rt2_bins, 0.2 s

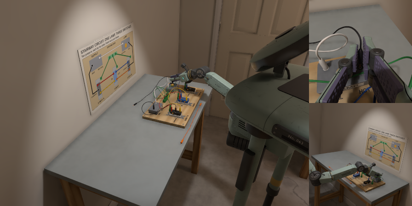R 946 -225 81, 86 24 -45, 27 -96 0, 8. Base. Camera -180 715 823, 69 -48 -54, -58 -81 -2

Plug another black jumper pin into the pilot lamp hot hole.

0 125 127 128 128 128 128 242 128 128 128
